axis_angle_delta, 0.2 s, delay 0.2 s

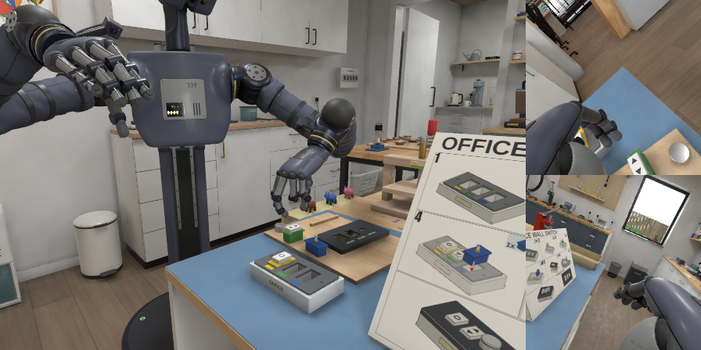R 638 -118 302, 28 43 -86, 86 28 42, 96, tips 15 -12 123, 21 106 124, 4 106 125, -13 107 122, -28 104 102. L 491 180 88, 0 -2 -100, -24 97 -2, 41, tips 15 -19 125, 24 -75 126, 6 -75 126, -10 -40 66, -21 -38 59. Base. Camera 1099 -92 315, -92 31 -23, 32 95 -2

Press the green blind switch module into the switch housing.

right position: 0.0 0.0 0.0
left position: -0.4 0.1 -2.0; rotation: 0.04 -0.14 0.99 3.3; gripper: 4.1; thumb: 0.0 0.0 0.0; index: 0.0 0.0 0.0; middle: 0.0 0.0 0.0; ring: 0.0 0.0 0.0; little: 0.0 0.0 0.0
